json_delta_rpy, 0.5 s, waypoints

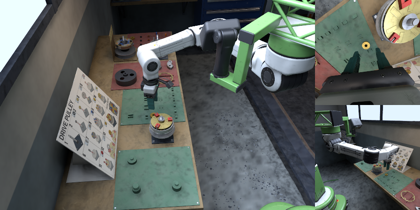R 784 176 103, -1 0 -100, -54 84 0, 48. Base. Camera 110 757 914, 54 -49 -68, -70 -72 -4

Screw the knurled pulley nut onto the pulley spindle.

{"arm": {"position": {"x": 6.2, "y": -3.0, "z": -74.0}, "rotation": {"roll": 0.1, "pitch": -0.3, "yaw": 1.1}}}
